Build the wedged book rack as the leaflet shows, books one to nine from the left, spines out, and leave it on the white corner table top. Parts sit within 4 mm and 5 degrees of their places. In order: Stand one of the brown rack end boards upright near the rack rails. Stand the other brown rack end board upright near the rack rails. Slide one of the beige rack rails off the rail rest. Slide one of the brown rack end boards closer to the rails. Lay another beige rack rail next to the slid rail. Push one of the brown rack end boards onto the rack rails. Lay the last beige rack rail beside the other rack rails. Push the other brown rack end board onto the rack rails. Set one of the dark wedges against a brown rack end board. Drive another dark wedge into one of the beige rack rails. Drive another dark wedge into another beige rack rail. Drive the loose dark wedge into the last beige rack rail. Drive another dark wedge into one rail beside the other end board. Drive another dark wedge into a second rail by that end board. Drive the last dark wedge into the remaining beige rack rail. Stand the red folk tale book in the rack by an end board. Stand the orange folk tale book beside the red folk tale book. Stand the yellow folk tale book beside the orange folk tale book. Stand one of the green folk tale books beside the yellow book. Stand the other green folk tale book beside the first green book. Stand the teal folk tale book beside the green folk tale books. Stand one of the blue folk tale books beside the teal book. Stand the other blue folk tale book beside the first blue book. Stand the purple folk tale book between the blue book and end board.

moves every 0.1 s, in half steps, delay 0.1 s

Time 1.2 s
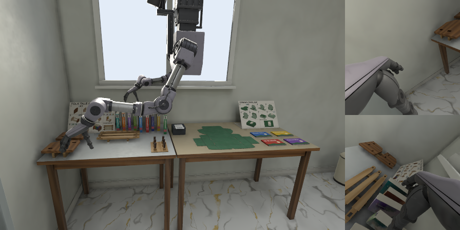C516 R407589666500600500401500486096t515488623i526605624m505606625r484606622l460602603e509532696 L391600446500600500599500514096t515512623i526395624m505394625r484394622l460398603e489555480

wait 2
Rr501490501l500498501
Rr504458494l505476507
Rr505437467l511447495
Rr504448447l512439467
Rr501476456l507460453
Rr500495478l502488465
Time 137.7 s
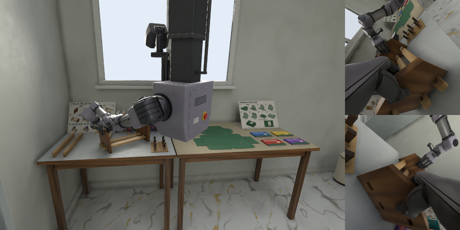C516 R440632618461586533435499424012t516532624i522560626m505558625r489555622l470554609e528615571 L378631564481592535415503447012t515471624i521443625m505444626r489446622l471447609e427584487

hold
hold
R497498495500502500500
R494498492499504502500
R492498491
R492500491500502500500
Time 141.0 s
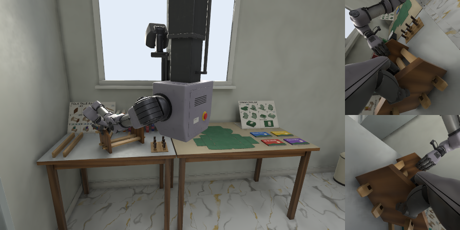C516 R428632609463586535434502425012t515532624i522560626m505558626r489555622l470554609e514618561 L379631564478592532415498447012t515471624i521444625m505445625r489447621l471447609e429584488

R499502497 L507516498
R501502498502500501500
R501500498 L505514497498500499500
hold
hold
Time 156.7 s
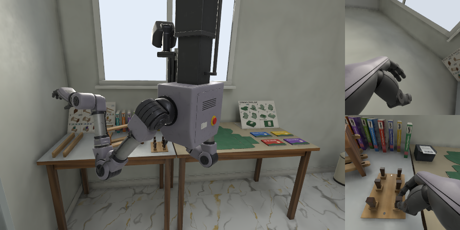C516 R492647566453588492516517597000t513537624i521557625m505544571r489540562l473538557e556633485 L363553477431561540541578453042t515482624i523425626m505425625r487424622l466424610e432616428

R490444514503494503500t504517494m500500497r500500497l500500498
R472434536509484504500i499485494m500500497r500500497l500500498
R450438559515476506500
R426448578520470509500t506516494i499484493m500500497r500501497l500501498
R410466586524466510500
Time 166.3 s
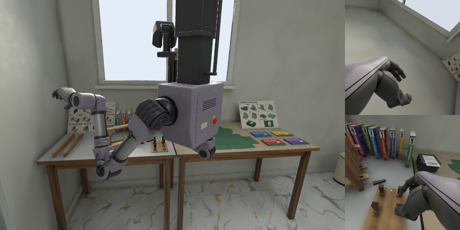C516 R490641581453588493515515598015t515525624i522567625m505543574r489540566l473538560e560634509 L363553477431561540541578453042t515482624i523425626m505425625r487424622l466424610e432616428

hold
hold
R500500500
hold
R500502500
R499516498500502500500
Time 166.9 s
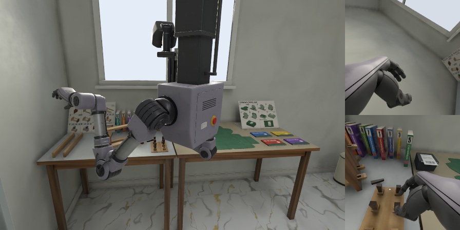C516 R490641582453588493515516598015t515525624i522567625m505543574r489540566l473538560e560634509 L363553477431561540541578453042t515482624i523425626m505425625r487424622l466424610e432616428

R497530495500504500500
R499534498
R500530500
R502518500
hold
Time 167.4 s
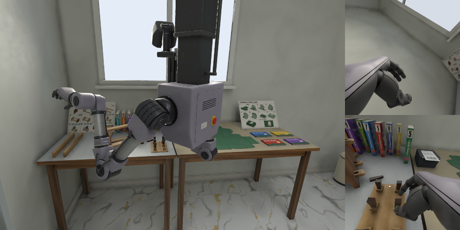C516 R490648581453588494516516597015t515525624i522567625m505543574r489540566l473538560e561634505 L363553478431561540541578453042t515482624i523425626m505425625r487424622l466424610e432616428

R498500500
hold
Rt500502500i500499500
Rt500505500i500496500
hold
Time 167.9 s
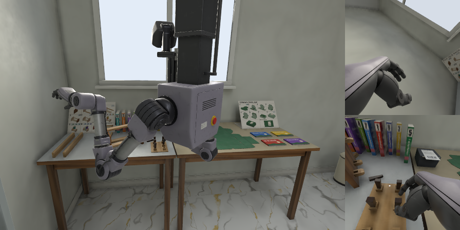C516 R490649581453588494516516597013t515527624i522566625m505543574r489540566l473538560e561634505 L363553478431561540541578453042t515482624i523425626m505425625r487424622l466424610e432616428

Rt500504500i500496500
Rt500504500i500496500
Ri500496500
Rt500504500i500496500
Rt500504500i500496500
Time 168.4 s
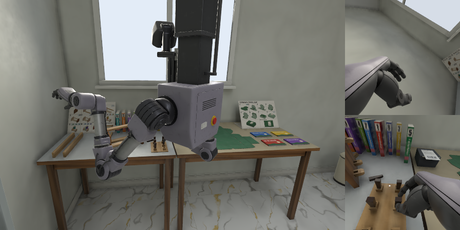C516 R490649581453588494516516597004t515533624i522560625m505543574r489540566l473538560e561634505 L363553478431561540541578453042t515482624i523425626m505425625r487424622l466424610e432616428

Rt500504500i500496500
Rt500504500i500495500
Rt500503499i500496499
Rt501510497i499490496m500500497r500500498l500500498
Rt502516494i499485493r500500497
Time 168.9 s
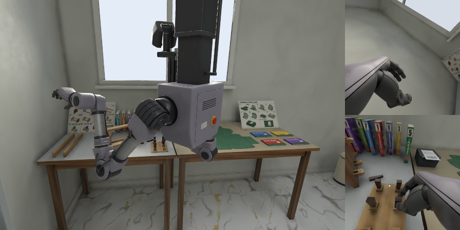C516 R490649581453588494516516597000t515535624i521557626m505543574r489540565l473538559e561634505 L363553478431561540541578453042t515482624i523425626m505425625r487424622l466424610e432616428

Rt502517494i499485493m500500497l500500497
R500496500t503518494i499484493m500500497r500500497
R500480500m500500497r500500497l500500498
R498460501t504517494m500500497l500500498
R481446510504494501500m500500497r500500497l500500498
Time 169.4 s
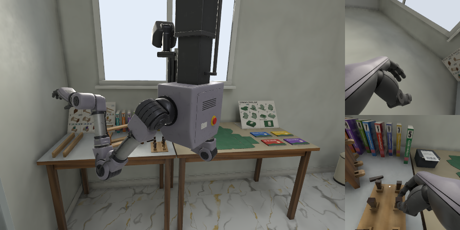C516 R489644581453588494516516597000t513536624i521556625m505543568r489540561l473538556e559634506 L363553477431561540541578453042t515482624i523425626m505425625r487424622l466424610e432616428

R462440519507486504500
R434442531514476508500m500500497r500501497l500501498
R415450542522466510500
R402470551526460511500
R401492557528458511500t505516494m500501498r500501499l500501498
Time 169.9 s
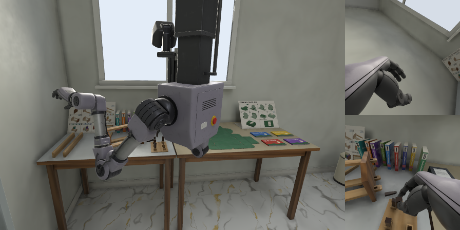C516 R470631590449586495490500600000t513536624i521556625m505543565r488541557l473539553e546633517 L363553477431561540541578453042t515482624i523425626m505425625r487424622l466424610e432616428

R409514557526462513500
R420528554522466512500
R439528544516476508500m500501499r500501499l500501499
R461520529511486507500
R480512513
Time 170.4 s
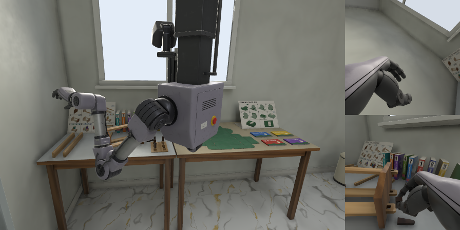C516 R451635603444582495465482592000t514536624i521556625m505545563r488543556l472540551e539629527 L363553478431561540541578453042t515482624i523425626m505425625r487424622l466424610e432616428

hold
R500504498502500500500
hold
hold
Rt506517494
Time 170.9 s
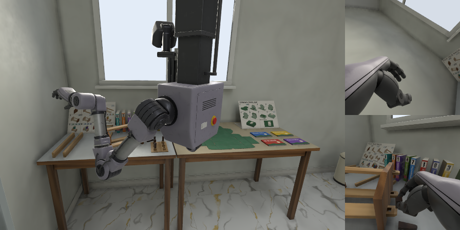C516 R450636604443582496464480591000t514536624i521556625m505545563r488543556l472540551e539629527 L363553477431561540541578453042t515482624i523425626m505425625r487424622l466424610e432616428

R498500500500502502500
R492502492499504504500
R483506485499508506500
R478508482498510508500
R480506482500510508500
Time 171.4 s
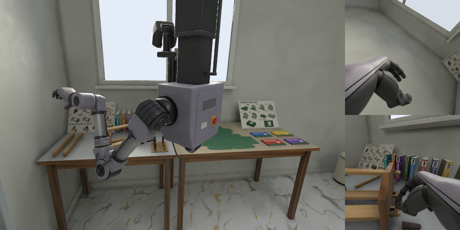C516 R447637601440580498470480593000t515536624i521556625m505545563r488543556l472540551e536630522 L363553477431561540541578453042t515482624i523425626m505425625r487424622l466424610e432616428

R488502489
hold
hold
hold
hold
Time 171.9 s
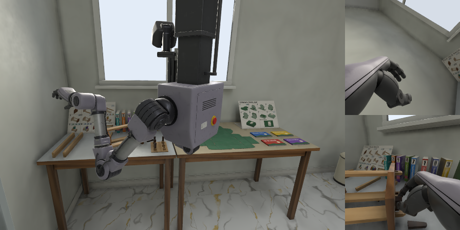C516 R445638600438578500472479594000t515536624i521556625m505545563r488543556l472540551e534631519 L363553478431561540541578453042t515482624i523425626m505425625r487424622l466424610e432616428

R500506500504494499500
R502510500506490500500
R504510499504494499500
R503506497502498500500
R501504494
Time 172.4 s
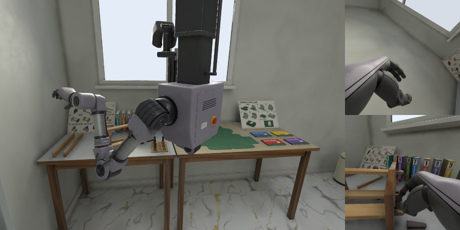C516 R446639600438579499468476592000t515536624i521556625m505545563r488543556l472540551e536631519 L363553478431561540541578453042t515482624i523425626m505425625r487424622l466424610e432616428

R503502495
R502500499495500495500
R500498502490500491500
R494496507485500488500
R494498509481500485500
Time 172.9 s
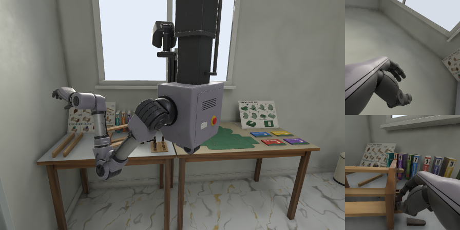C516 R446639599443582494467484593000t515536624i521556625m505545563r488543556l472540551e534630522 L363553478431561540541578453042t515482624i523425626m505425625r487424622l466424610e432616428

R491498510480498482500
R491498512478498482500
R491500512482500483500
R493502511485500486500
R495504505490500491500
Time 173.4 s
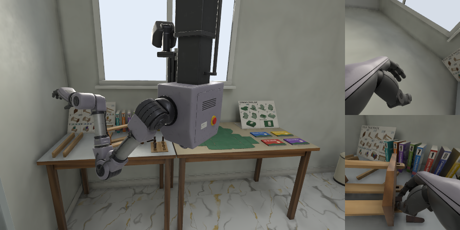C516 R444640602455587479465505594000t515536624i521556625m505545563r488543556l472540551e526624531 L363553478431561540541578453042t515482624i523425626m505425625r487424622l466424610e432616428

R497504503495500495500
R498504501
hold
hold
hold
R496506501497500497500
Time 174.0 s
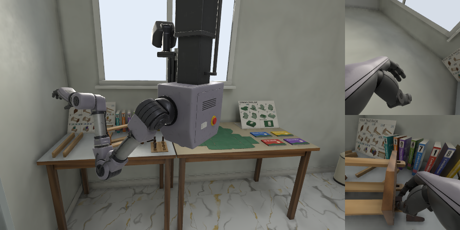C516 R444640602457587477465508594000t515536624i521556625m505545563r488543556l472540551e524623532 L363553478431561540541578453042t515482624i523425626m505425625r487424622l466424610e432616428

R491514502494498492500
R491518504490498489500
R495516505490498491500
R498516501493500494500
R498516500495500495500
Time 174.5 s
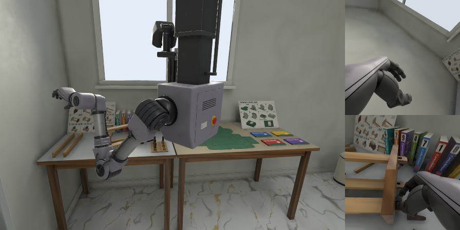C516 R442644603464588470465517592000t515536624i521556625m505545563r488543556l472540551e520621535 L363553478431561540541578453042t515482624i523425626m505425625r487424622l466424610e432616428

R499518498
R498512500498500500500
hold
hold
hold
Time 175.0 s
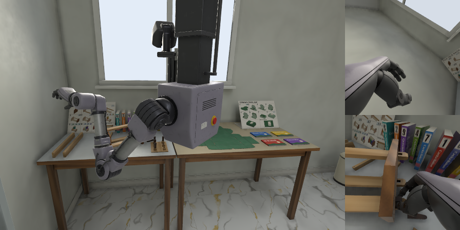C516 R442646603465588468465520592000t515536624i521556625m505545563r488543556l472540551e520620535 L363553478431561540541578453042t515482624i523425626m505425625r487424622l466424610e432616428

R500500500
hold
hold
hold
R500500500
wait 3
Rt503512496i499489495
Rt501504499i500497499
Rt500499500i500501500
hold
Rt500499500i500501500
Ri500501500
Rt500497500i500503500
Rt501493500i501507500m500499504r500499503l500499503
Rm500499506r500499505l500499504
